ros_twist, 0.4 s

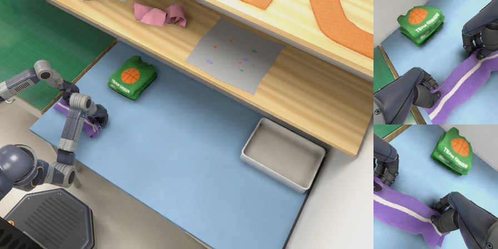R 488 -70 826, -31 10 -95, 94 -13 -32, 3, tips 16 43 122, 20 61 125, 4 61 125, -13 55 121, -27 56 109. L 504 87 825, -36 -8 -93, -90 29 33, 4, tips 16 -42 122, 18 -62 125, 3 -60 125, -12 -55 122, -28 -56 109. Base. Camera -28 -826 2224, 46 24 -86, 54 -84 6

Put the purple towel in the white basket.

right_twist: {linear: {x: -0.003, y: -0.003, z: 0.035}, angular: {x: 0.00, y: 0.00, z: 0.02}}
right_gripper: {position: 0.000}
right_thumb: {thumb_x: 0.000, thumb_y: 0.000, thumb_z: 0.000}
right_index: {index_x: 0.000, index_y: 0.000, index_z: 0.000}
right_middle: {middle_x: 0.000, middle_y: -0.005, middle_z: 0.000}
right_ring: {ring_x: 0.000, ring_y: 0.000, ring_z: 0.000}
right_little: {little_x: 0.000, little_y: 0.000, little_z: 0.000}
left_twist: {linear: {x: -0.007, y: -0.003, z: 0.037}, angular: {x: 0.00, y: -0.02, z: 0.02}}
left_gripper: {position: 0.000}
left_thumb: {thumb_x: -0.003, thumb_y: 0.025, thumb_z: 0.018}
left_index: {index_x: 0.001, index_y: -0.012, index_z: 0.008}
left_middle: {middle_x: -0.001, middle_y: -0.005, middle_z: 0.005}
left_ring: {ring_x: 0.000, ring_y: 0.003, ring_z: -0.002}
left_little: {little_x: 0.000, little_y: 0.004, little_z: 0.000}
cmd_vel: {linear: {x: 0.000, y: 0.000}, angular: {z: 0.000}}
